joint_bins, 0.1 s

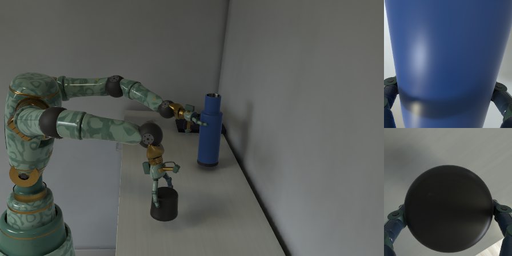R joints -39 122 33 58 -69 71 -68, 471 -492 996, 27 -17 -95, -53 -84 0, 66, tips 0 -38 97, 0 39 98. L joints 109 -4 -114 47 -12 -15 39, 650 -142 1082, 82 -57 0, 57 82 0, 66, tips 0 37 97, 0 -40 97. Torso joints 300. Camera 368 -1389 1567, 16 91 -38, 99 -13 9

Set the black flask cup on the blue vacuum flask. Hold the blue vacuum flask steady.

136 128 128 131 127 135 125 157 128 128 128 128 128 128 135 130 122 144 129 120 135 156 128 128 128 128 128 128 128
